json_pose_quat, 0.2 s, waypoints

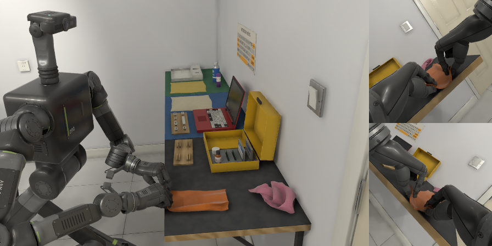R 436 -141 27, 40 40 -82, 65 51 56, 0, tips 14 39 125, 24 49 125, 6 50 127, -9 41 57, -21 40 52. L 420 -72 27, 55 -13 -82, -82 10 -57, 0, tips 15 -38 126, 25 -48 125, 9 -51 127, -10 -41 57, -22 -41 52. Base. Camera 678 -969 713, -18 89 -41, 98 17 -5
{"right": {"position": [0.436, -0.141, 0.027], "rotation": [0.100, 0.406, 0.864, 0.279], "gripper": 0.000, "thumb": [0.014, 0.039, 0.125], "index": [0.024, 0.049, 0.125], "middle": [0.006, 0.050, 0.127], "ring": [-0.009, 0.041, 0.057], "little": [-0.021, 0.040, 0.052]}, "left": {"position": [0.420, -0.072, 0.027], "rotation": [0.174, -0.625, 0.721, -0.243], "gripper": 0.000, "thumb": [0.015, -0.038, 0.126], "index": [0.025, -0.048, 0.125], "middle": [0.009, -0.051, 0.127], "ring": [-0.010, -0.041, 0.057], "little": [-0.022, -0.041, 0.052]}, "base": [0.000, 0.000, 0.000]}

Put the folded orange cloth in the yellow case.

{"right": {"position": [0.440, -0.140, 0.041], "rotation": [0.078, 0.410, 0.879, 0.230], "thumb": [0.017, 0.060, 0.118], "index": [0.021, 0.040, 0.121], "middle": [0.005, 0.039, 0.121], "ring": [-0.010, 0.041, 0.057], "little": [-0.021, 0.041, 0.051]}, "left": {"position": [0.423, -0.071, 0.041], "thumb": [0.017, -0.062, 0.117], "index": [0.020, -0.039, 0.121], "middle": [0.005, -0.040, 0.120], "ring": [-0.010, -0.042, 0.057], "little": [-0.021, -0.041, 0.052]}}
